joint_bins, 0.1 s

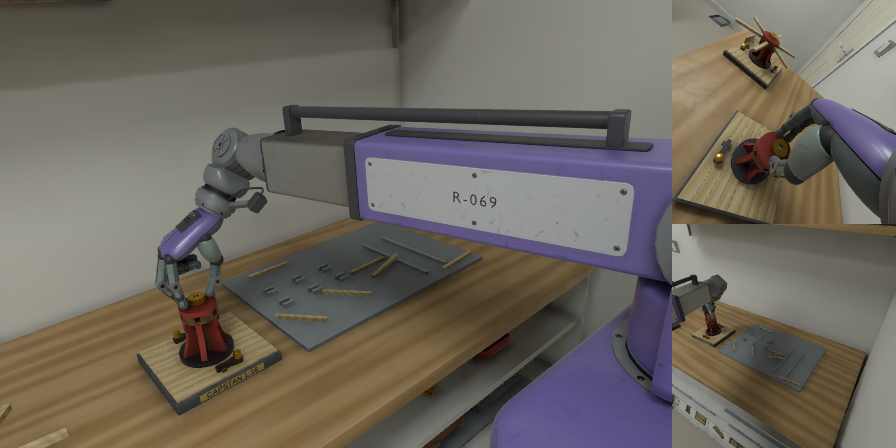R joints -12 88 137 36 -79 -78, 651 237 130, 1 0 -100, 8 100 0, 31, tips 15 24 122, 24 70 123, 7 70 123, -9 31 79, -18 32 70. Torso joints 698. Base. Camera -27 439 498, 76 -54 -37, -60 -79 -7

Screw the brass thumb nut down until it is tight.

128 128 128 128 128 128 62 128 129 128 128 126 128 128 126 128 128 128 128 128 128 128 128 128 128 128
